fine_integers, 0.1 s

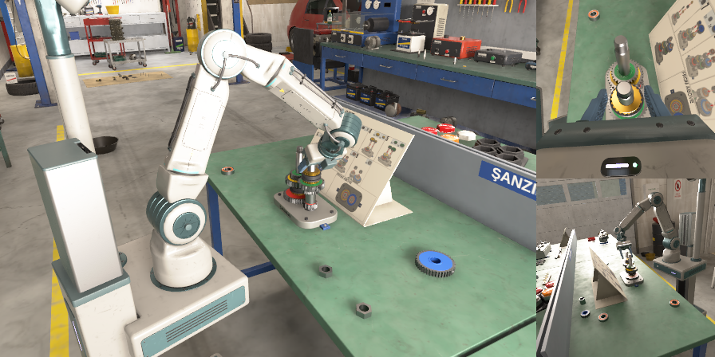R 501 -6 169, 18 68 -71, 97 -25 0, 59. Base. Camera -276 -767 644, 56 70 -43, 77 -63 -2
50110,-602,16903,-20110,-15503,-8287,5900,0,0,0

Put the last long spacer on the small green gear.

50158,-687,18896,-20117,-15516,-8294,5900,0,0,0
